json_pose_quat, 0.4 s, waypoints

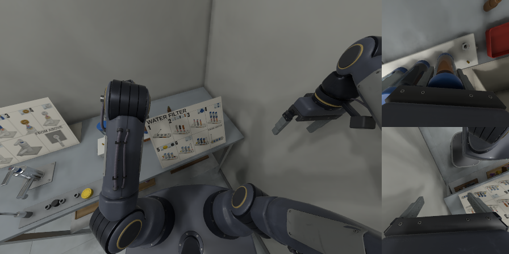R 260 -359 382, 0 0 -100, 0 100 0, 110. L 544 244 138, 0 0 -100, -6 -100 0, 57. Base. Camera 46 -6 720, 59 -4 -80, -7 -100 0
{"right": {"position": [0.260, -0.359, 0.382], "rotation": [0.000, -0.001, -1.000, -0.001], "gripper": 0.110}, "left": {"position": [0.544, 0.244, 0.138], "rotation": [0.001, -0.999, 0.032, 0.002], "gripper": 0.057}, "base": [0.000, 0.000, 0.000]}

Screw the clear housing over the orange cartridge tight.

{"right": {"rotation": [0.000, -0.001, -1.000, 0.000]}, "left": {"position": [0.544, 0.244, 0.137], "rotation": [0.002, -0.909, 0.417, 0.002], "gripper": 0.053}}
